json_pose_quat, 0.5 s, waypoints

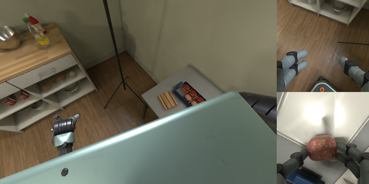R 99 -671 75, -1 0 -100, -79 62 0, 51, tips 0 -36 145, 12 33 147, -12 31 146. L 399 326 170, 41 29 -87, 58 -82 0, 60, tips 0 39 145, 12 -37 147, -12 -38 147. Base. Camera 110 -25 877, 43 -16 -89, -35 -94 0
{"right": {"position": [0.099, -0.671, 0.075], "rotation": [0.003, 0.438, -0.899, -0.001], "gripper": 0.051, "thumb": [0.000, -0.036, 0.145], "index": [0.012, 0.033, 0.147], "middle": [-0.012, 0.031, 0.146]}, "left": {"position": [0.399, 0.326, 0.170], "rotation": [0.079, -0.921, -0.292, -0.246], "gripper": 0.060, "thumb": [0.000, 0.039, 0.145], "index": [0.012, -0.037, 0.147], "middle": [-0.012, -0.038, 0.147]}, "base": [0.000, 0.000, 0.000]}

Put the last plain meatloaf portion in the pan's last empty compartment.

{"right": {"position": [0.267, -0.622, 0.130], "rotation": [0.006, 0.623, -0.782, -0.006], "gripper": 0.036, "thumb": [0.000, -0.031, 0.145], "index": [0.012, 0.029, 0.146], "middle": [-0.012, 0.029, 0.146]}, "left": {"position": [0.400, 0.327, 0.169], "thumb": [0.000, 0.040, 0.145], "index": [0.012, -0.037, 0.146], "middle": [-0.012, -0.037, 0.146]}}
